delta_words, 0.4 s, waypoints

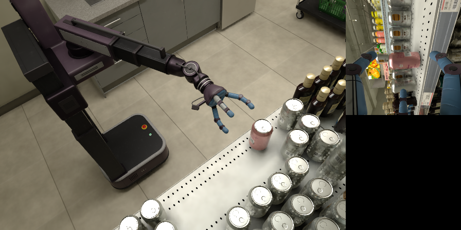R 123 769 515, 57 14 -81, 34 86 39, 126, tips 0 -71 147, 61 35 147, -62 36 147. Camera 2094, -10 81 57, 99 13 0

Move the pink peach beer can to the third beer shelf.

R right 53 near 74 tipaway 0 open 1t500501499i500500500m499500500
